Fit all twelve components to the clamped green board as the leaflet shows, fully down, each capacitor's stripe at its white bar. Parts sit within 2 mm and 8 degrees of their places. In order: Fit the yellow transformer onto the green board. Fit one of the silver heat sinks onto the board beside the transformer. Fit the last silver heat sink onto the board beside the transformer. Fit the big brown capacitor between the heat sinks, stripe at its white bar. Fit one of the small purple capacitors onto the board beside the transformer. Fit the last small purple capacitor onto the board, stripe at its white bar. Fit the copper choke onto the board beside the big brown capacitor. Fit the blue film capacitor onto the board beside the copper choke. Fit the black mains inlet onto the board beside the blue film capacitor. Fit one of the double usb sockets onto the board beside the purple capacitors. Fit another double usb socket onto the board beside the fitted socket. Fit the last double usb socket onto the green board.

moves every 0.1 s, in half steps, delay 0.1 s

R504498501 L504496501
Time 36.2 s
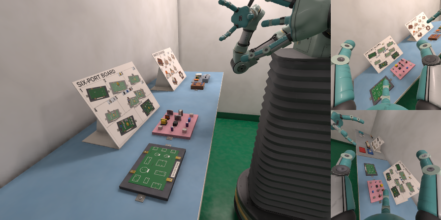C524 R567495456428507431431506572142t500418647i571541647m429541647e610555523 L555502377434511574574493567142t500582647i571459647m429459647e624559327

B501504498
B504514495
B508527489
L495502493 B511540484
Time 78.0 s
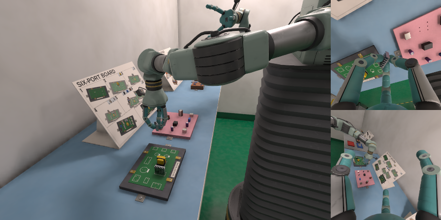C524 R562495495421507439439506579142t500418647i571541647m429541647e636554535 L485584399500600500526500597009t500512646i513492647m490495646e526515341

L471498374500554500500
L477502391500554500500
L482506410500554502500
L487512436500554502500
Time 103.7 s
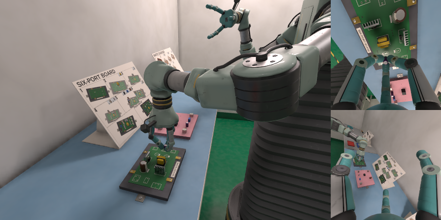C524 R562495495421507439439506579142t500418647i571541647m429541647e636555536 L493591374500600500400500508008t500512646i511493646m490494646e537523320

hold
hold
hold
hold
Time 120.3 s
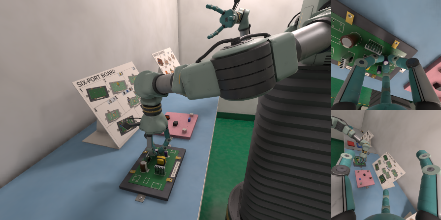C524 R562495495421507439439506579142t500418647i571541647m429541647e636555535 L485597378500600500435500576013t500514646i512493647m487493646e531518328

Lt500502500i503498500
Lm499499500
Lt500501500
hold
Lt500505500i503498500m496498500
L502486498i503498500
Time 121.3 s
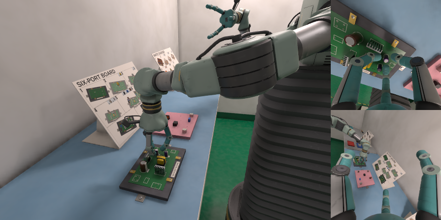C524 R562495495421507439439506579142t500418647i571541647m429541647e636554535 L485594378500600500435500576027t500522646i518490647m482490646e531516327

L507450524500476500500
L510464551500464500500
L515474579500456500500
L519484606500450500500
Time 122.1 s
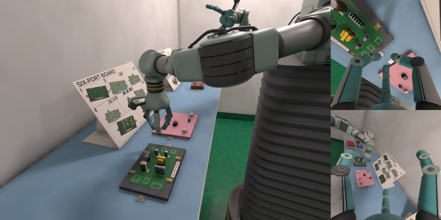C524 R562495495421507439439506579142t500418647i571541647m429541647e636554535 L488585398500600500413500548027t500522646i518489647m481490646e526515339

L528496644500446500500
L528496644500448500500
L526496642502448500500
L524500632502446500500
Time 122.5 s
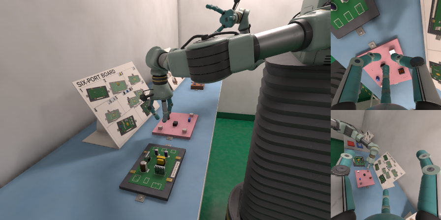C524 R562495495421507439439506579142t500418647i571541647m429541647e636554536 L491584420500600500402500522027t500522646i518489647m481490646e523518357

L523506617500448500500
L518514591500450500500
L513520564500458502500
L509516537502470502500
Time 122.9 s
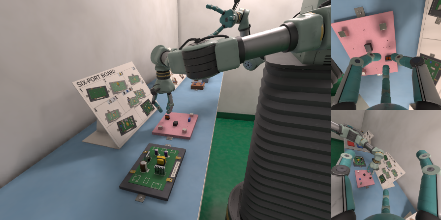C524 R562495495421507439439506579142t500418647i571541647m429541647e636554536 L495585439501600500400501494027t500522646i518489647m481490646e523520374

hold
L503502505
L502498500500498500500
L502498498
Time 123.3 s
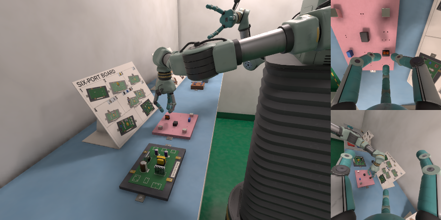C524 R562495495421507439439506579142t500418647i571541647m429541647e636554536 L496588444500600500402500482027t500522646i518489647m481490646e523522379

hold
L502502498
L502518498
L500538498
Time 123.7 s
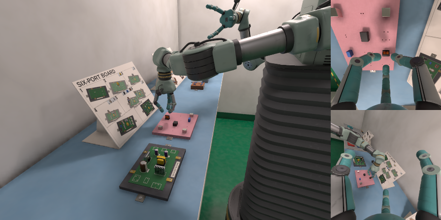C524 R562495495421507439439506579142t500418647i571541647m429541647e636554536 L496588444500600500402500481027t500522646i518489647m481490646e524522379

L501548496
L503546496
L502530498
hold
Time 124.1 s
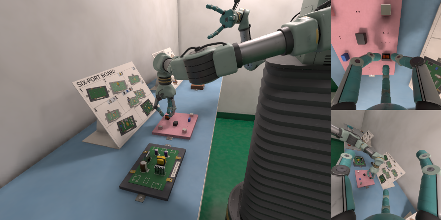C524 R562495495421507439439506579142t500418647i571541647m429541647e636554536 L495594444500600500402500482027t500522646i518489647m481490646e525526380

hold
hold
L501498496
hold
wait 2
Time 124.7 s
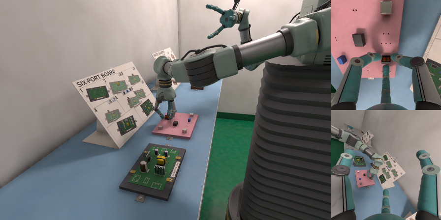C524 R562495495421507439439506579142t500418647i571541647m429541647e636554536 L496596444500600500402500482027t500522646i518489647m481490646e525527380

hold
L501496496
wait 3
Lt500497500i496502500m503502500
Lt500496500m504502500
Li496503500m504502500
Lt500496500i496503500m504502500
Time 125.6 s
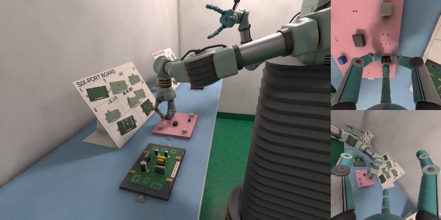C524 R562495495421507439439506579142t500418647i571541647m429541647e636554535 L495596444500600500402500482022t500520646i516491647m483491647e525527380

Lt500496500i496503500m504502500
Lt500496500i495503500m504502500
Lt500499499i496502498m504502498
Lt500496497i492504495m508504495
Lt500494497i491505494m509505495
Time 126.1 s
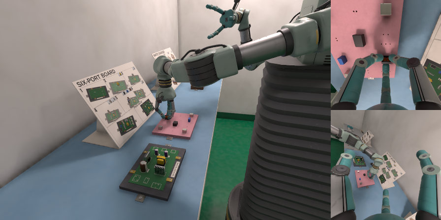C524 R562495495421507439439506579142t500418647i571541647m429541647e636554535 L495596444500600500402500481016t500517647i513493648m486492647e525527380

Lm508504496
Li492504496
Lm507504496
hold
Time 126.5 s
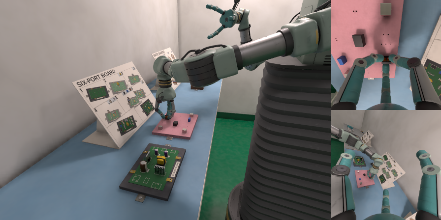C524 R562495495421507439439506579142t500418647i571541647m429541647e636554535 L495596444500600500402500482015t500516646i513493646m487493646e525527380

hold
L500488498
L502476498
L502456498
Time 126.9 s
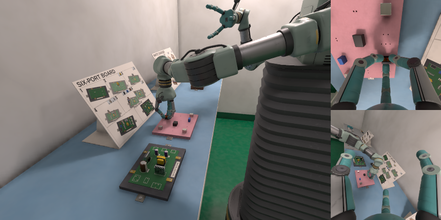C524 R562495495421507439439506579142t500418647i571541647m429541647e636554535 L495596444500600500402500481015t500516646i513493646m486493646e525527380

L503442496500502500500
L500440488500516500500
L496448479500532500500
L490464457500544498500
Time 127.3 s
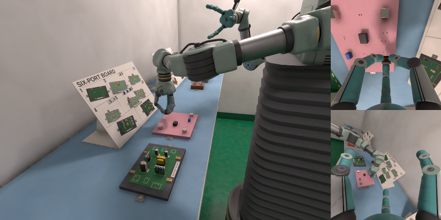C524 R562495495421507439439506579142t500418647i571541647m429541647e636554535 L495588443500600500401500485015t500516646i512493646m486493646e524523379

L485474436500550498500
L477486405500552498500
L469490381500554500500
L466496366500554500500i493505496
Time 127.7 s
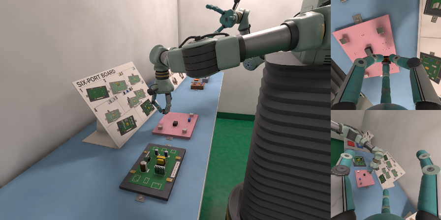C524 R562495495421507439439506579142t500418647i571541647m429541647e636554535 L492584431500600500401500514015t500516646i512493646m486493646e522518367

L465496360500554500500
L466498358500554500500e513492395
L464498358500554500500
L464498358500554500500
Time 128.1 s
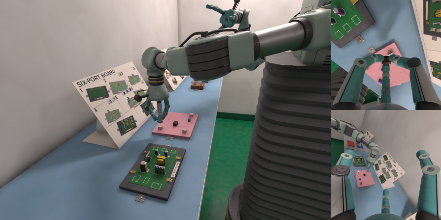C524 R562495495421507439439506579142t500418647i571541647m429541647e636555535 L487584412500600500408500538015t500516646i513493646m487493646e523516354

L464498358500554500500
L462498357500554500500
L464498356500554500500
L464498358500554500500
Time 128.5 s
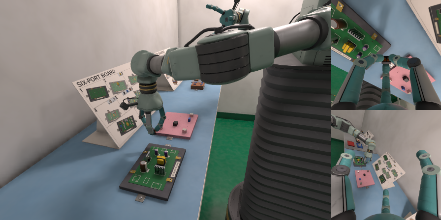C524 R562495495421507439439506579142t500418647i571541647m429541647e636554536 L480585388500600500425500566015t500516646i513493646m487493646e527513337

L464496358500554500500
L464496358500554500500
L465498360500554500500
L468502375500554502500
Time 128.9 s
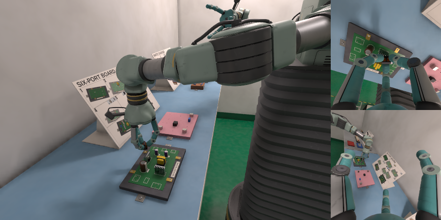C524 R562495495421507439439506579142t500418647i571541647m429541647e636555536 L475585369501600500443500582015t500516646i513493646m487493646e530511329

L475506395500554502500
L483514423500554502500t500494497m506504497
L488520447500552502500
L494528470498540500500
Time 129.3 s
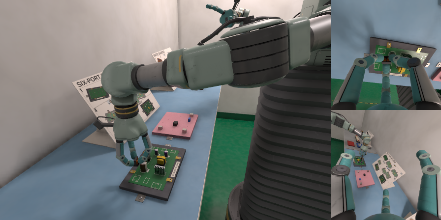C524 R562495495421507439439506579142t500418647i571541647m429541647e636555536 L470586354500600500468500595015t500516646i513493646m487493646e533511324

L499530485
L501522494
L504512499
hold
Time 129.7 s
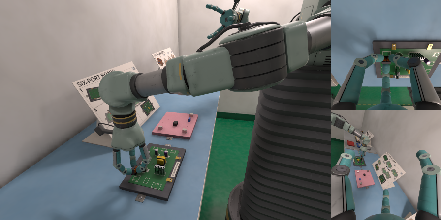C524 R562495495421507439439506579142t500418647i571541647m429541647e636555536 L470591351500600500482501598015t500516646i513493646m487493646e533513324

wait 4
L504496503
L503496505
L503496505502500500500
hold
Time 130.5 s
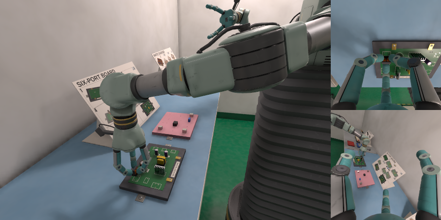C524 R562495495421507439439506579142t500418647i571541647m429541647e636555536 L470591351500600499482501598015t500516646i513493646m487493646e533513324

hold
hold
L502506500500498500500
L500518500
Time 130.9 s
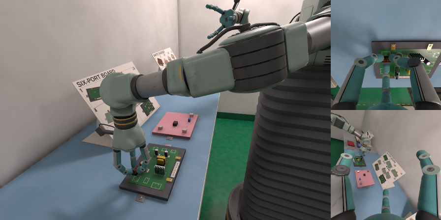C524 R562495495421507439439506579142t500418647i571541647m429541647e636555536 L470591351500600500481500598015t500516646i513493646m487493646e533513324

L502522500
L504520501
L506514499
L506508499500498502500
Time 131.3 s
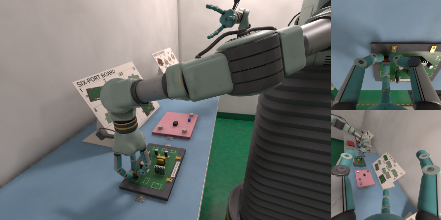C524 R562495495421507439439506579142t500418647i571541647m429541647e636555536 L470595351501600500481500598015t500516646i513493646m487493646e532515325

L506504499
hold
hold
hold
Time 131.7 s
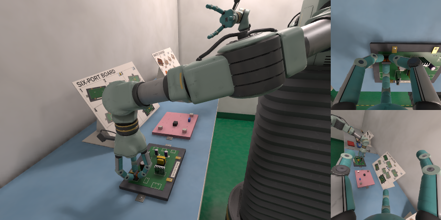C524 R562495495421507439439506579142t500418647i571541647m429541647e636555536 L470596351500600500480500598015t500516646i513493646m486493646e533515325

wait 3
L504496499
hold
hold
L504498501
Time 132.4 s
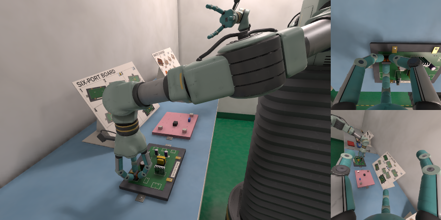C524 R562495495421507439439506579142t500418647i571541647m429541647e636555536 L470596351500600500480500598015t500516646i513493646m486493646e533515325

L504500501
L502502500
L502502500
hold
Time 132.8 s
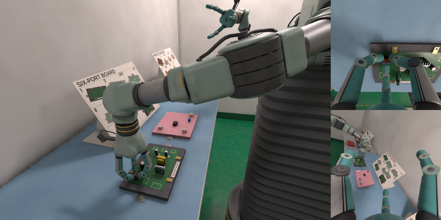C524 R562495495421507439439506579142t500418647i571541647m429541647e636555536 L470596351500600500480500598015t500516646i513493646m486493646e533516325

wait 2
L504498499t500497499i496503498m503502499
L504496499t500501500i500501500m500501500
Lt500502500i501499500m499499500
Lt500503500i502498500m497498500
L504494501t500503500i503498500m497498500
Lt500502500
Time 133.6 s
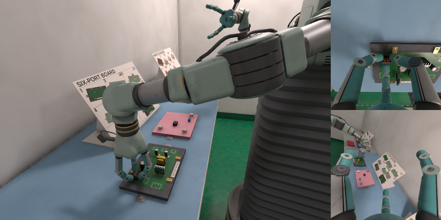C524 R562495495421507439439506579142t500418647i571541647m429541647e636555536 L470596351500600500480500598019t500519646i514492647m485492646e533516325

Li503498500m498499500
Lm498499500
hold
Li501499500m499499500
hold
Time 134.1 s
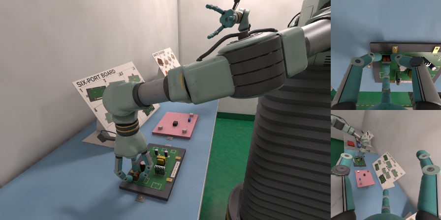C524 R562495495421507439439506579142t500418647i571541647m429541647e636555536 L470596351500600500480500598026t500521646i518490647m482490646e533516325

hold
hold
L502496502
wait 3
L502486500
L502472500
L502454498
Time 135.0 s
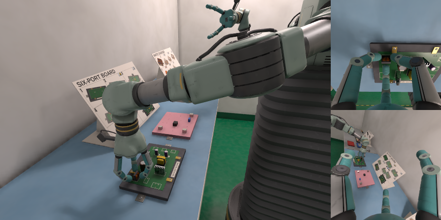C524 R562495495421507439439506579142t500418647i571541647m429541647e636555536 L470596351500600500480500598026t500521646i518490647m482490646e533515325

L504440501
L512442513
L521450529500498500500
L539464557500494500500
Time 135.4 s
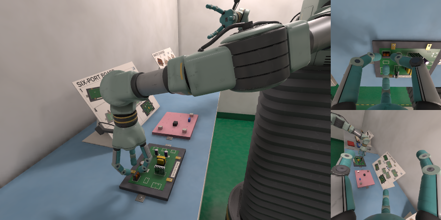C524 R562495495421507439439506579142t500418647i571541647m429541647e636555536 L470589351500600500480500598026t500521646i518489647m482490646e533512323

L556474587500490500500
L569484610500486500500
L577490622500482500500
L580496627500478500500
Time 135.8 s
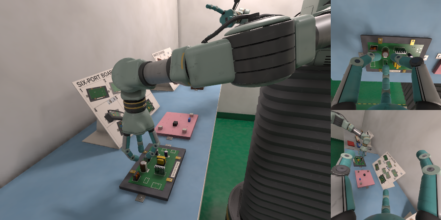C524 R562495495421507439439506579142t500418647i571541647m429541647e636555536 L477585362500600500476500597026t500521646i518489647m482490646e533510322

L582498629500474498500
L582498629500472498500
L582498629500472498500
L584498627500472500500
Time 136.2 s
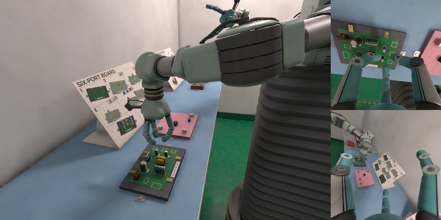C524 R562495495421507439439506579142t500418647i571541647m429541647e636555536 L488584381500600500464500593026t500521646i518489647m482490646e531511327

L584498627500472500500
L582498629500472500500
L582498629500472500500
L582500629502474500500
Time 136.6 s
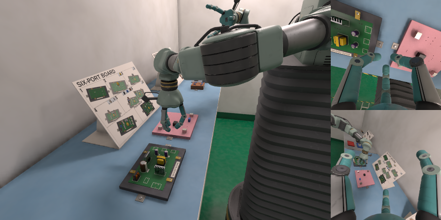C524 R562495495421507439439506579142t500418647i571541647m429541647e636555536 L501585401500600500451500587026t500521646i518489647m482490646e527514337

L582500627502476500500
L581502625502478500500
L577506620500482500500
L564514597500488500500
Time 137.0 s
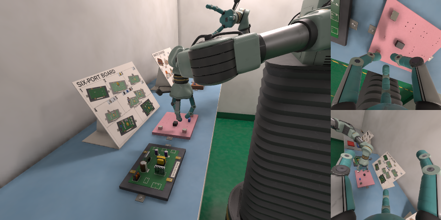C524 R562495495421507439439506579142t500418647i571541647m429541647e636554536 L513585421500600500440500580026t500521646i518489647m482490646e523518351

L547520571500492500500
L528518541
hold
hold
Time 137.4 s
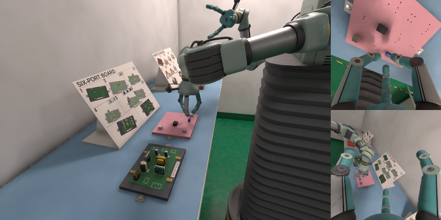C524 R562495495421507439439506579142t500418647i571541647m429541647e636554536 L521588434500600499435500576026t500521646i518489647m482490646e523521364

hold
hold
hold
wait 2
L501498496
